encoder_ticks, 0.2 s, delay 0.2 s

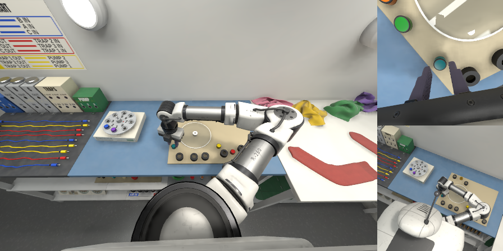R joints 54 95 -96 131 -90 82 -81, 596 65 48, 0 -1 -100, -39 -92 0, 31. Torso joints 634. Base. Head -2 50. Camera 247 -3 601, 64 -2 -76, -3 -100 0
2667,3133,951,3539,1021,2980,1132,31,634,0,0,2048,2026,2615

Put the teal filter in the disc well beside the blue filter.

2664,3124,931,3537,1001,2971,1134,31,634,0,0,2048,2027,2615
